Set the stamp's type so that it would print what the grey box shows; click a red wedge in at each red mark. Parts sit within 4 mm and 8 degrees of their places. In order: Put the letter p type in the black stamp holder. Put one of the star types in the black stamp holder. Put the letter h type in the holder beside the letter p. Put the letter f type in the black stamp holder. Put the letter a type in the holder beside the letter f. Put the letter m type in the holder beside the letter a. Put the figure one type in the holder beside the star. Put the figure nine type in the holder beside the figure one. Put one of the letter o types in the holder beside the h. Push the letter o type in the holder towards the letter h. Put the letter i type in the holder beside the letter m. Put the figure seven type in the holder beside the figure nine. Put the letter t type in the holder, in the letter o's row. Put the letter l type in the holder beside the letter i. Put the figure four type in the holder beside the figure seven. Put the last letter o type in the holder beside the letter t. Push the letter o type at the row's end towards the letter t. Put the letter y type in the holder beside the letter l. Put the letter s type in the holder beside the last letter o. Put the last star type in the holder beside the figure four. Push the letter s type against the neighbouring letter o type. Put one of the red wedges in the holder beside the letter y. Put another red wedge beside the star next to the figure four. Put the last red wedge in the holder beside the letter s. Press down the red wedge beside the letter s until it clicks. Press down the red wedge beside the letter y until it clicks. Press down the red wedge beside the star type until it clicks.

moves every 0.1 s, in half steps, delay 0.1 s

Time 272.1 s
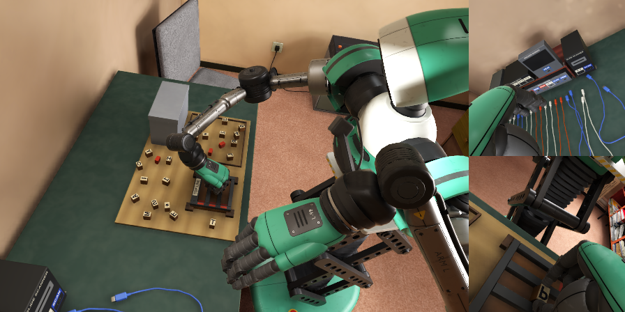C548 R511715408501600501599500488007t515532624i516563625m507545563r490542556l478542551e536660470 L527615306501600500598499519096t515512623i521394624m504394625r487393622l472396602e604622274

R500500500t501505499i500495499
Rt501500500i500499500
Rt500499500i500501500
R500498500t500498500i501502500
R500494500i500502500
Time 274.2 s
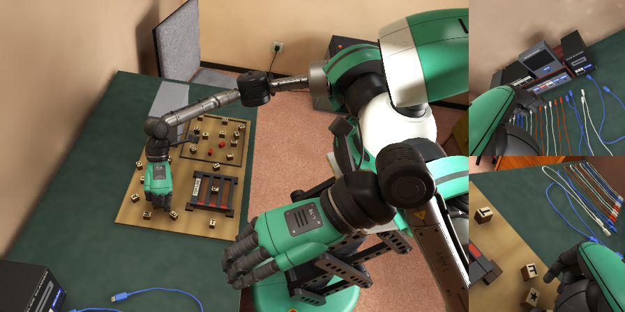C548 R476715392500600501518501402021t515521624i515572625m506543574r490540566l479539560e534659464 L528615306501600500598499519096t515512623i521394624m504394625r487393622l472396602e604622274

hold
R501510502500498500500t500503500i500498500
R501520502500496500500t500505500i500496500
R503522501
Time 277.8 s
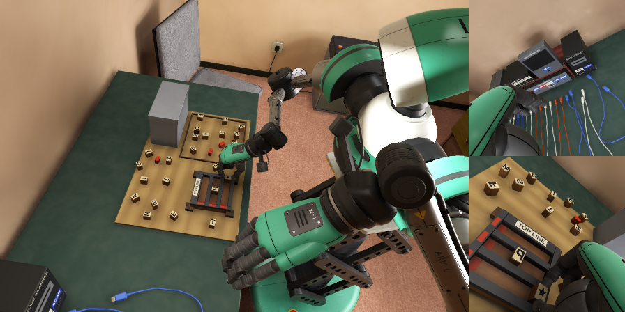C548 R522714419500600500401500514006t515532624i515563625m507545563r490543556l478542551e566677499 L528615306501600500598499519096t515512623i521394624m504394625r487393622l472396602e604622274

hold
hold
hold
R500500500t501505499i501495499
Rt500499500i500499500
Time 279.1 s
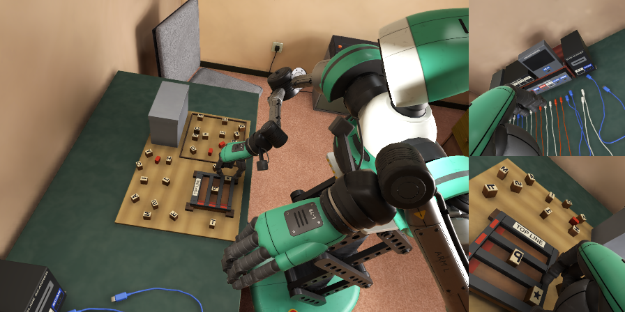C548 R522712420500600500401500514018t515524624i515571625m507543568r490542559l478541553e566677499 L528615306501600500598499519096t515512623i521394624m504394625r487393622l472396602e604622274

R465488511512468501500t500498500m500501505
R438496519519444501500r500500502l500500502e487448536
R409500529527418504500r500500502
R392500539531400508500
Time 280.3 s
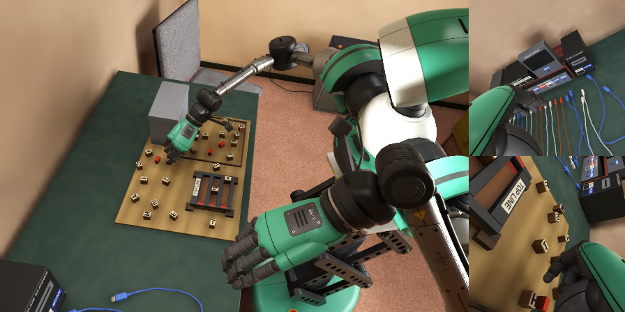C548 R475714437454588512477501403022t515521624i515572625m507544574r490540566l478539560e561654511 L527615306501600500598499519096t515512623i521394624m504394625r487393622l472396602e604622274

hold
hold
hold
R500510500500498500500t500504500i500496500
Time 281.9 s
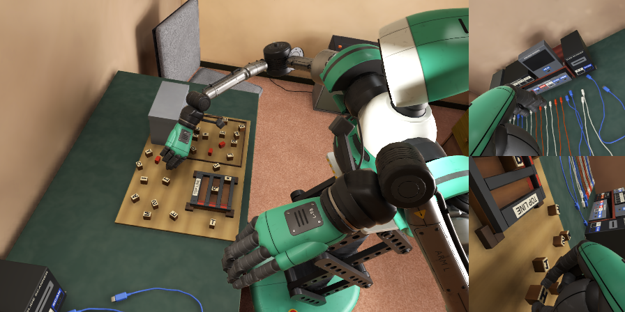C548 R474714427451587495513501401009t515529624i515563626m507544574r490540566l478539560e557657506 L528615307501600500598499519096t515512623i521394624m504394625r487393622l472396602e604622274

R556478403500400500500t501511497i502489497
R575492423500398500500m500500497r500500497e455512435
R592498443500398500500i501491498m500500497r500500497l501500498e464506444
R607504467500402500500m500500497l501500498e477506460
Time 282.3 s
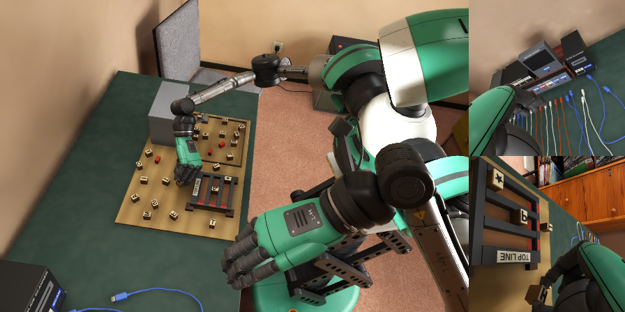C548 R487710407467587464574501433007t515530624i516561625m507544571r490540563l479540557e547661492 L527615306501600500598499519096t515512623i521394624m504394625r487393622l472396602e604622274

R612508485499410498500i501490497m500500497r500500497l500500498e488506472
R591510498501432497500m500500497r500500497l500500498
R563510503502456499500
R531510504502478499500m500500497r500501497l500501498
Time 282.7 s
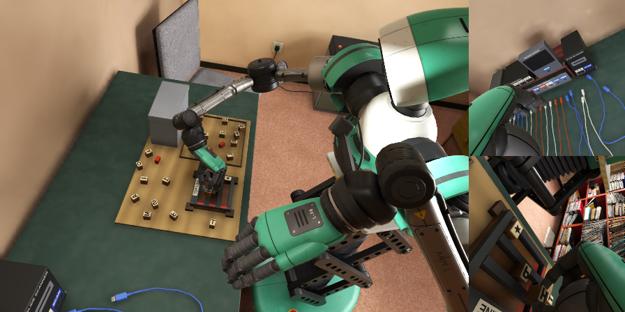C548 R507711403490587451598500480007t515530624i516562625m507544567r490540560l479540554e544661487 L528615306501600500598499519096t515512623i521394624m504394625r487393622l472396602e605622274

hold
Rm500500497l500501498
R501500502
Rm500501498r500501499l500501499
R500500500500502500500
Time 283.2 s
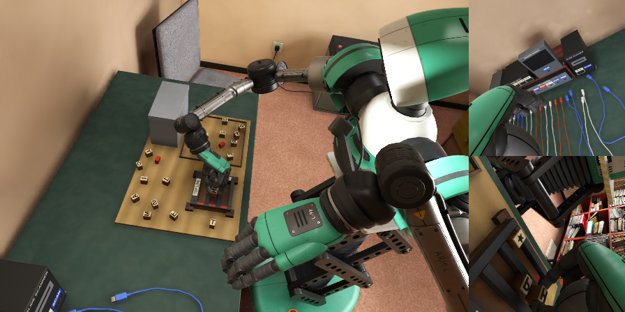C548 R511712404495587451599499490007t515530624i516562625m507544564r490541557l478541552e544662486 L527615306501600500598499519096t515512623i521394624m504394625r487393622l472396602e605622274

R502504499500506500500
R504508498500512500500r500502499
R504510498500510500500
R501512502
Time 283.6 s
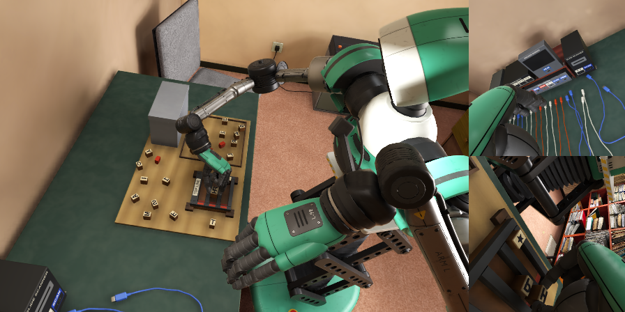C548 R511713403493587451599499486008t515530624i516562625m507545563r490542556l478542551e545663487 L527615306501600500598499519096t515512623i521394624m504394625r487393622l472396602e605622274

R501510502
R499510503
R501508502
R501504502
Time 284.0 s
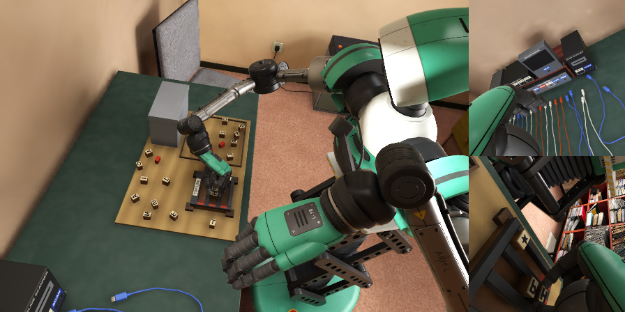C548 R511715403492587451599499484008t515530624i516562625m507545563r490543556l478542551e545663487 L528615306501600500598499519096t515512623i521394624m504394625r487393622l472396602e605622274

hold
hold
R500500500t501505499i501495499
Rt499500500i500499500
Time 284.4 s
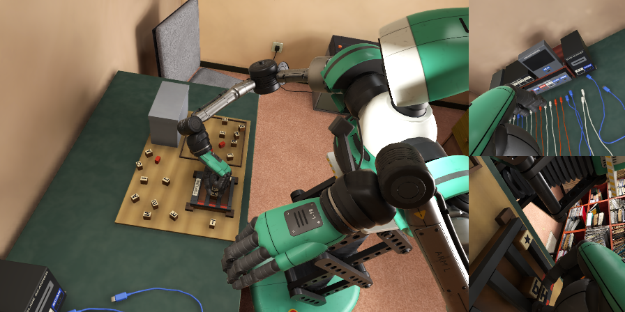C548 R511716404492587451599500484008t515530624i516562625m507545563r490543556l478542551e545664488 L528615306501600500598499519096t515512623i521394624m504394625r487393622l472396602e605622274

Rt500499500i500501500
R500498500t500498500i500502500
R500494500t500498500i500502500
R498490496501502502500t500497500i500503500
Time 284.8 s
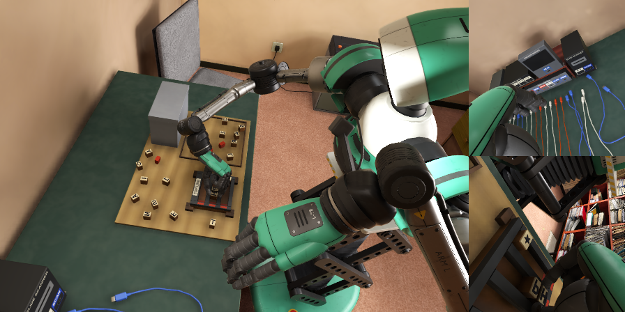C548 R511716404492587451599499484010t515529624i516563626m507545563r490543556l478542551e545664488 L528615306501600500598499519096t515512623i521394624m504394625r487393622l472396602e605622274

R494492480504506500500t500493500i499508500m500499504r500498504l501498502
R482496457508514498500t500494500m500499506l501498503
R458498427516528496500r500498507l501498506
R431498412521538493500i500503500m499500506
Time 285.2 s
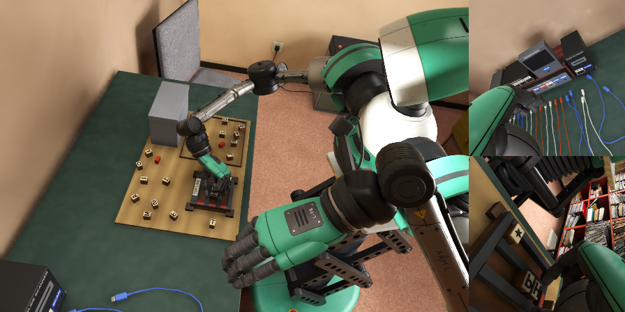C548 R510714400490588454598500479019t515523624i515570626m507544566r490541559l479540553e543663484 L528615307501600500598499519096t515512623i521394624m504394625r487393622l472396602e605622274

R404496424525544492500i500501500m499500506e451476393
R390498449524544490500m500500502r500500502l500500502e457464392
R403500478519534493500m500500502r500500502l500500502
R433500497511522494500m500500502
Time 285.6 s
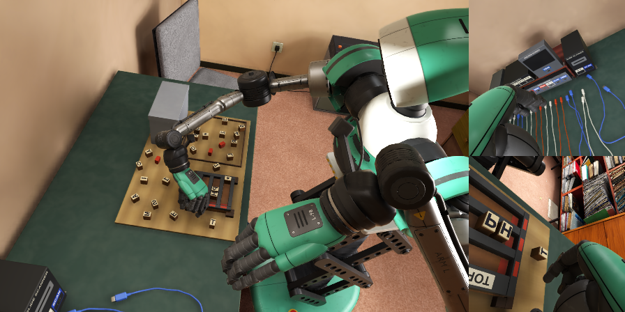C548 R491715386486595474588500452021t515521624i515573626m506544572r490541563l479539558e534660463 L527615306501600500598499519096t515512623i521394624m504394625r487393622l472396602e604622274

R466500504504512500500m500500502r500500502
Rm500500502
hold
hold
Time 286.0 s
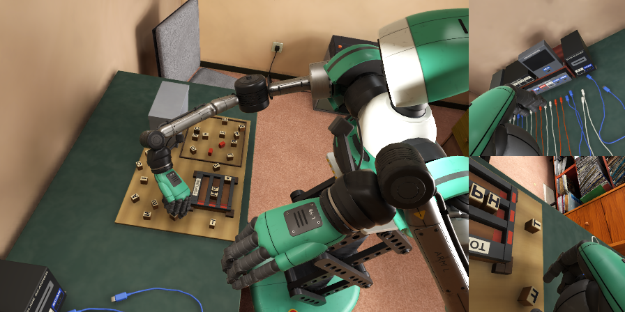C548 R482715385485597480582501443022t515521624i515573626m506543574r490541566l479539559e533657454 L528615306501600500598499519096t515512623i521394624m504394625r487393622l472396602e604622274

R500512500t500502500i500496500
R500522500t500504500i500494500
R500522500t500504500i500494500
R500516500t500504500i500494499
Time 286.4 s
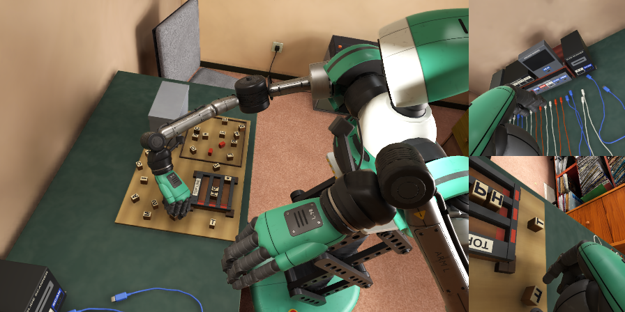C548 R482717385485597480582501443019t515523624i515570626m506543574r490541566l479539559e533657454 L527615306501600500598499519096t515512623i521394624m504394625r487393622l472396602e604622274

R500510500t500504500i500494500
Ri500494500
Rt500504500
R501496502500502500500t500504500i501494500
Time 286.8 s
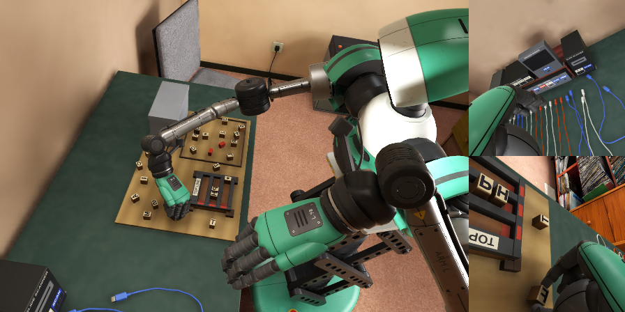C548 R482720385485597480582501443011t515527624i515563626m506543574r490541566l479539559e533658453 L528615306501600500598499519096t515512623i521394624m504394625r487393622l472396602e604622274

R504488507500514500500t500501500i500497499
R509476513500530500500t500504499i501493498m500500499r500500499
R517466525500552500500t501509497i502490496m500500497r500500497l500500497
R523458531500568500500t501512496i502489496l501500497e527500621
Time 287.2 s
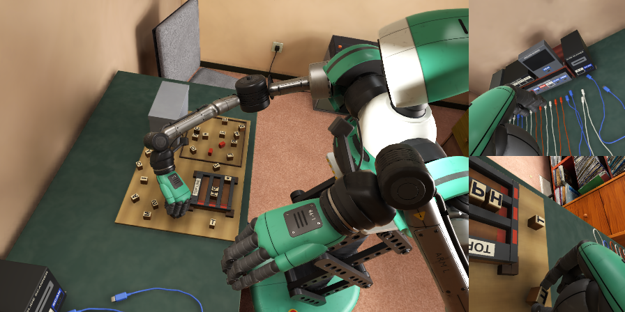C548 R483717387483597482576501435009t515527625i515560626m506544574r490541566l479539559e534659460 L527615306501600500598499519096t515512623i521394624m504394625r487393622l472396602e604622274

R527464538499582498500t501512497m500500497r500500497e537490623
R531476538499590498500t501512497m500500497r500500497l501501498
R533490537499594498500i501489497m500500497l500500498
R532494535497594499500m500500497r499500497l500500498e543498574
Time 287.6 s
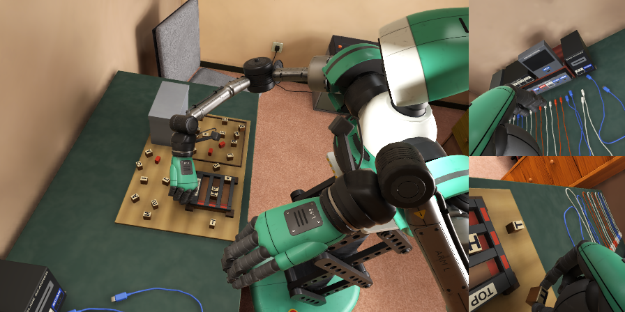C548 R487711394476597492537502407008t515529624i516559625m506544571r491541563l479539556e541658484 L527615307501600500598499519096t515512623i521394624m504394625r487393622l472396602e605621274

R530498536497594499500m500500497r499500497l500500498
R528498537500596500500
R525498539500600500500m500500497r500501497l500501498
R524498542500606500500
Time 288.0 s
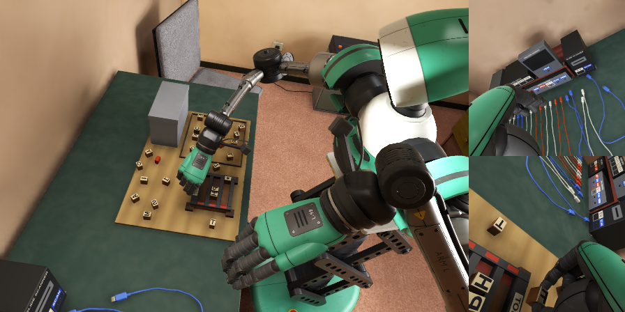C548 R494710403477597511463502407008t515529624i516560626m507544567r490540559l479540553e549658497 L528615306501600500598499519096t515512623i521394624m504394625r487393622l472396602e604622274

R526498545501610502500m500500497l500501498
R526498545501612502500
R524500546502610499500t502512497m500501498r500501499l500501499
R520502542502592499500
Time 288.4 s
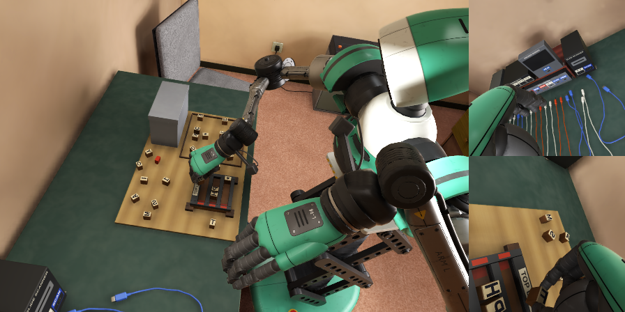C548 R500710413489597523409500458008t515529624i516560626m507544564r490541557l478541551e551665494 L528615306501600500598499519096t515512623i521394624m504394625r487393622l472396602e604622274

R517506532504570498500e490522464
R510510520504542498500
R506510508504520498500
R502508504
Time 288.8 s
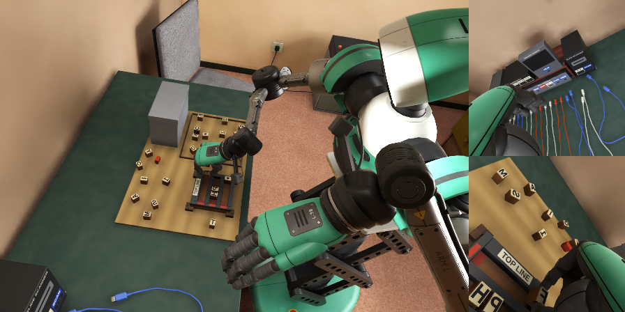C548 R504711419502597525400500508008t515529624i516560626m507545563r490542556l478542551e550670488 L527615306501600500598499519096t515512623i521394624m504394625r487393622l472396602e604622274

hold
hold
hold
R500500500
R498504501
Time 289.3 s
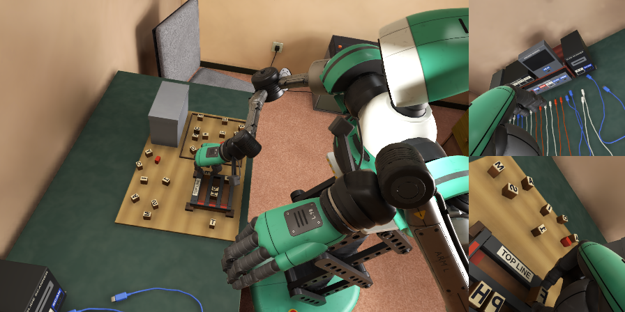C548 R504712420503596526401500511008t515529624i516560626m507545563r490542556l478542551e549671487 L528615306501600500598499519096t515512623i521394624m504394625r487393622l472396602e604622274

R499508503
R500512504
R500512504
R499510503
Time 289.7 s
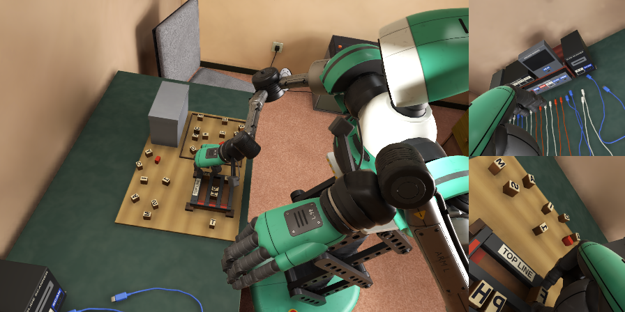C548 R504714420503596527401500511008t515529624i516560626m507545563r490542556l478542551e550671487 L528615306501600500598499519096t515512623i521394624m504394625r487393622l472396602e604622274

R501510502
hold
hold
hold
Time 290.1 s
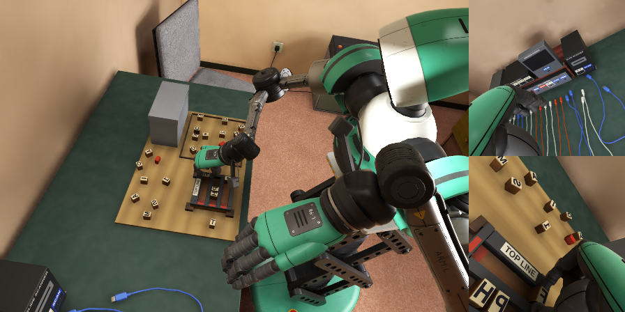C548 R504715421503596527401500511008t515529624i516560626m507545563r490542556l478542551e550671488 L528615306501600500598499519096t515512623i521394624m504394625r487393622l472396602e604622274

hold
R500502500t500507499i501492498
Rt500502500i500498500
Rt500499500i500501500
R500500500i500502500
R500496500t500499500i500503500
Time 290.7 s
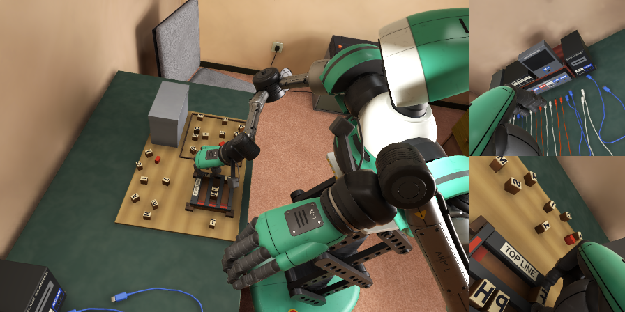C548 R504715421503596527401500511010t515527625i515560626m507545563r490542556l478542551e551671488 L528615306501600500598499519096t515512623i521394624m504394625r487393622l472396602e604622274

R500490500t500498500i499503500
R500484500t500493500i499510500m500500502r500499502l500499501
R495480498498498501500t500493500i500510500m500501504r500497503l501497503
R474478489496488500500t500496500m500500505r500499506l501498505
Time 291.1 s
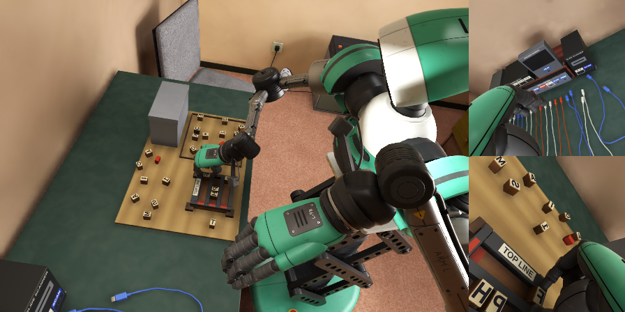C548 R504714421503596527401500511015t515525624i515564626m507545564r490542557l478541551e550671488 L527615306501600500598499519096t515512623i521394624m504394625r487393622l472396602e604622274

R448480478491476500500m500497506r500499504l501499503
R411488463487460500500m500498507r500500503l500500502
R385496452484446499500r500500502l500500502e477476491
R368498445480438497500r500500502e471474479
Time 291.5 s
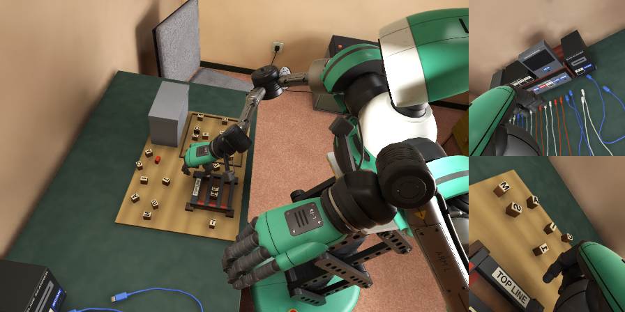C548 R493710416500598521400501495022t515521624i515572626m507543571r490540562l479539555e548669487 L528615306501600500598499519096t515512623i521394624m504394625r487393622l472396602e604622274

R363500445479438495500r500500502e466478461
R371508448479442495500r500500502l500500502
R383516453481446494500r500500502
R408518462485458497500
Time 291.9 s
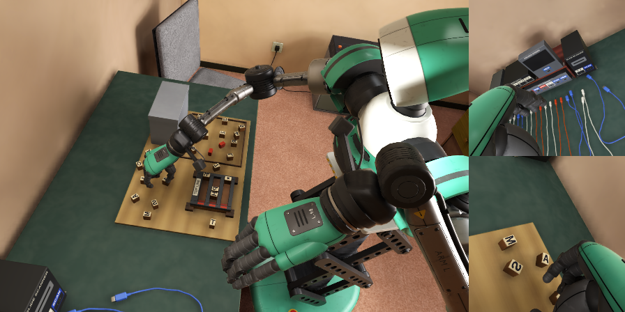C548 R466711404498600508412503453022t515521624i515573626m507543574r490540564l478539557e541664479 L527615306501600500598499519096t515512623i521394624m504394625r487393622l472396602e605622274

R437518474490472498500r500500501l501500501
R468512487496486500500
R488504495
hold
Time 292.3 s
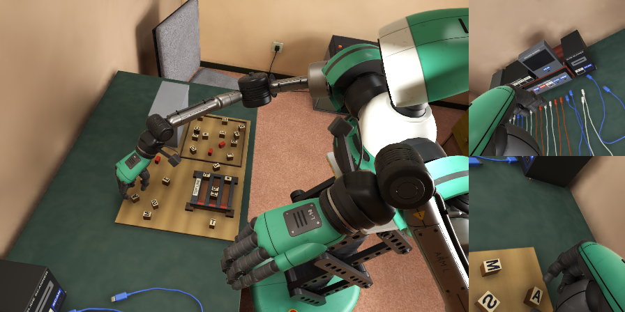C548 R452715398501600501424502435022t515521624i515573626m507543574r490540566l479539559e536662465 L527615306501600500598499519096t515512623i521394624m504394625r487393622l472396602e605622274

hold
R501512502500498500500t500502500i500496499
R501522502t500505500i500493499
R500524500t500505500
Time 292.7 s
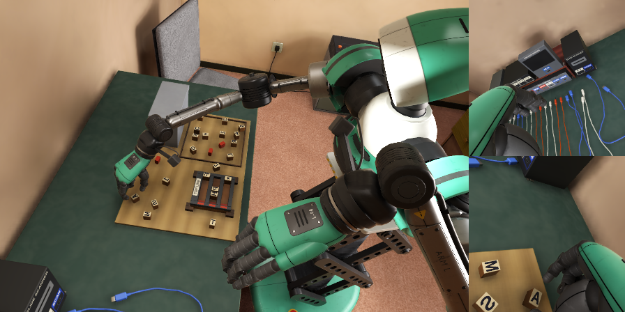C548 R452715398500600501425501434021t515521624i515572626m507543574r490540566l479539559e536662465 L528615306501600500598499519096t515512623i521394624m504394625r487393622l472396602e605622274

R500518500t500505500
R500510500t500504500i500496500
R500504500t500504500
Rt500504500i500497500
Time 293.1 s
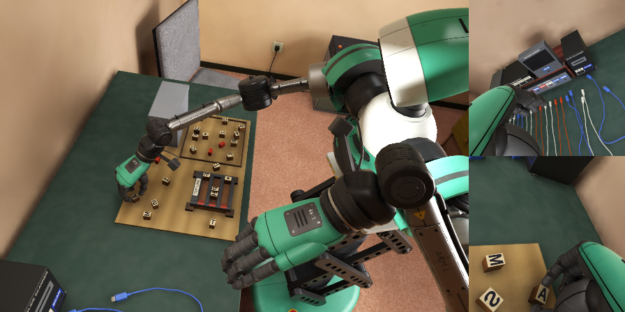C548 R452720398501600501425501434012t515527624i516566625m507543574r490540566l479539559e536663464 L527615306501600500598499519096t515512623i521394624m504394625r487393622l472396602e605622274

R503496501t500505500i500496500
R519486506500508500500t500505500
R540476515500518500500t500502499i500498499
R570466527500532500500t500506498i501494498m500500499r500500498l500500499
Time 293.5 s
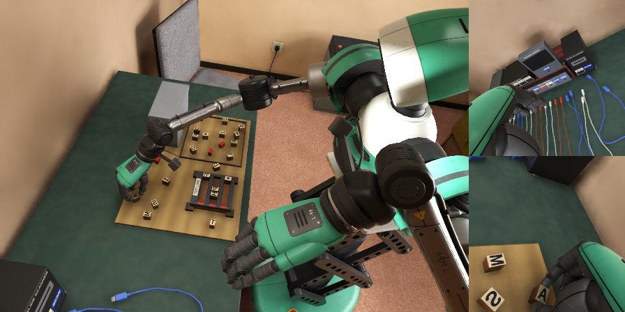C548 R453719399500600501424501435008t515530625i515563626m507543574r490540566l479539559e537664466 L527615306501600500598499519096t515512623i521394624m504394625r487393622l472396602e605622274

R596458533500544500500t501510496i502490496m500500497r500500497l500500497
R618464540500554500500t501511497e543504591
R635476547499562498500i501490497m500500497r500500497
R643494549499564498500m500500497r500500497l501501498
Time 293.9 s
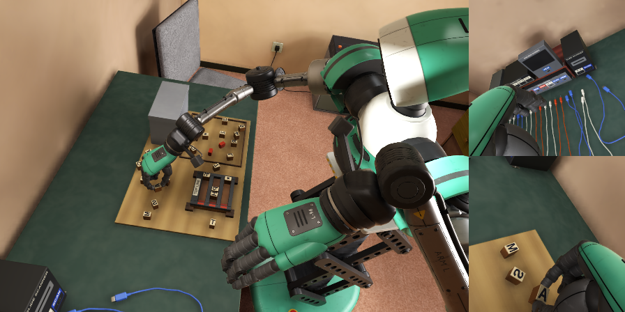C548 R471711405499600501408500460006t515531624i516562625m507544571r490540563l479539557e544665484 L528615306501600500598499519096t515512623i521394624m504394625r487393622l472396602e605622274

R638502548501564497500m500500497l501501498
R611508539501552497500m500500497r500500497l501501498
R575510526501536497500m500500497r500500497l500500498
R541508514503520496500
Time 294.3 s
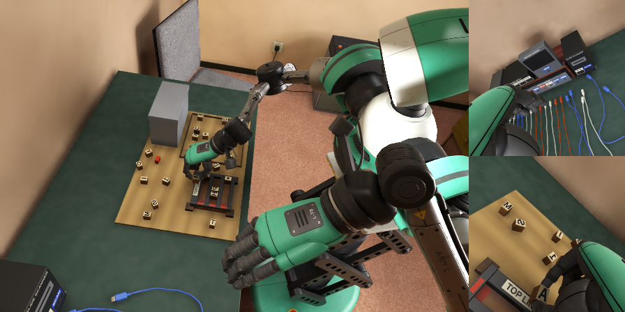C548 R498710414499600499400499502006t515531624i515562625m507544568r490540560l479540554e554669494 L528615306501600500598499519096t515512623i521394624m504394625r487393622l472396602e604622274

Rm500500497r500501498l500500498
R503502501502502499500
hold
Rm500501498r499501499l500501499
